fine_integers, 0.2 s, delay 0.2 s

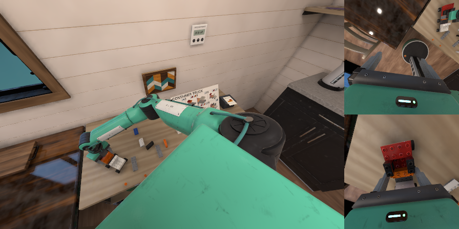R 605 37 68, 0 0 -100, 38 -93 0, 73. L 391 375 500, 0 0 -100, 0 -100 0, 110. Base. Head -46 49. Camera 110 -53 797, 46 -48 -75, -72 -70 0
60532,3660,6766,30784,6039,25,7264,39125,37452,50007,31406,22,-33,11000,0,0,0,-8004,8484

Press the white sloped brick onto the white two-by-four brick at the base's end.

60040,1028,10455,30556,7389,-46,7664,39100,37482,49990,31417,25,-7,11000,0,-5,0,-8001,8484
